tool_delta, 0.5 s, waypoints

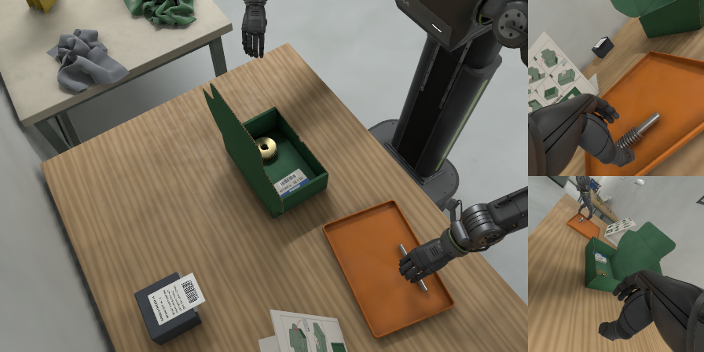R -63 918 939, -2 99 -14, -7 -14 -99, 46, tips 12 10 105, 17 69 105, 3 68 105, -11 69 102, -23 71 91. L 301 1039 338, 0 100 0, 94 0 34, 52, tips 13 -7 105, 17 -71 105, 4 -71 105, -11 -70 102, -23 -71 92. Base. Camera 1872, -5 87 49, 100 6 0

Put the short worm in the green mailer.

R499499500500500500501t500500500i500500500m500501500r500500500l500500500 L500500537500500500486t500489500i500506500m500504500r500504500l500503500
